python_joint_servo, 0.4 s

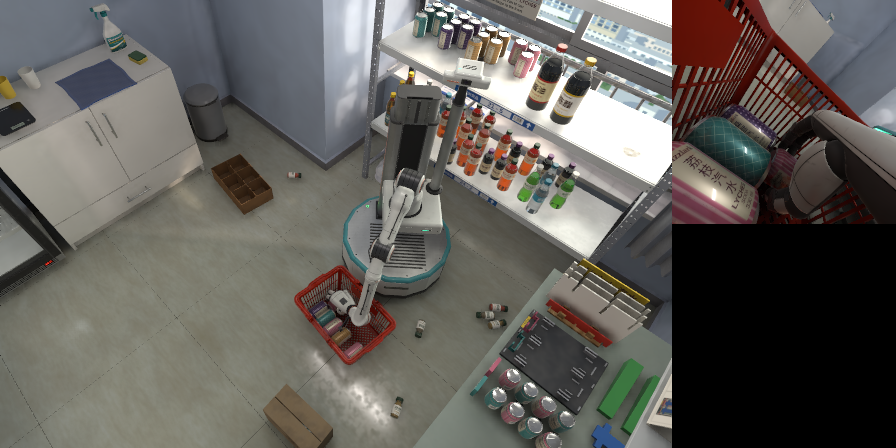R joints 23 115 41 -76 84 128, 372 -342 47, -31 -17 -94, -68 -64 34, 69, tips 22 21 176, 33 111 178, 9 112 178, -14 57 94, -30 56 85. Torso joints 201. Base. Camera 1460 -283 2333, -59 -3 -81, -6 100 1
arm.servo_j([0.398, 2.007, 0.712, -1.319, 1.466, 2.229])
arm.gripper.move(0.069)
arm.move_thumb(0.022, 0.021, 0.176)
arm.move_index(0.033, 0.111, 0.178)
arm.move_middle(0.009, 0.112, 0.178)
arm.move_ring(-0.014, 0.057, 0.094)
arm.move_little(-0.030, 0.056, 0.085)
torso.move(0.201)
base.move(0.000, 0.000, 0.000)

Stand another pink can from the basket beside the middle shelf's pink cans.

arm.servo_j([0.401, 2.015, 0.704, -1.320, 1.461, 2.232])
arm.gripper.move(0.062)
arm.move_thumb(0.022, 0.027, 0.176)
arm.move_index(0.033, 0.106, 0.178)
arm.move_middle(0.009, 0.106, 0.178)
arm.move_little(-0.030, 0.056, 0.084)
